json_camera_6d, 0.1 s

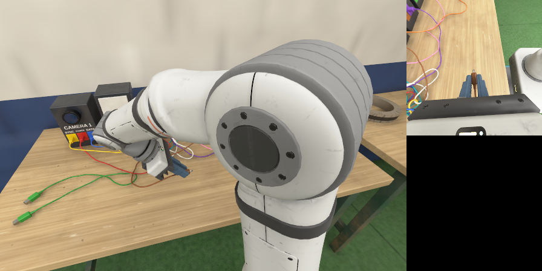R -59 102 559, 60 50 62, 30 58 -76, 12. Base. Head -12 38. Camera 530, 0 -79 -61
{"arm": {"position": [-0.059, 0.102, 0.559], "rotation": [0.742, -0.641, -0.194, 0.301, 0.578, -0.759], "gripper": 0.012}, "base": [0.000, 0.000, 0.000], "head": [-0.202, 0.659]}

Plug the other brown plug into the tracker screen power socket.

{"arm": {"position": [-0.039, 0.085, 0.582], "rotation": [0.705, -0.698, -0.125, 0.423, 0.556, -0.716], "gripper": 0.000}, "base": [0.000, 0.000, 0.000], "head": [-0.201, 0.659]}
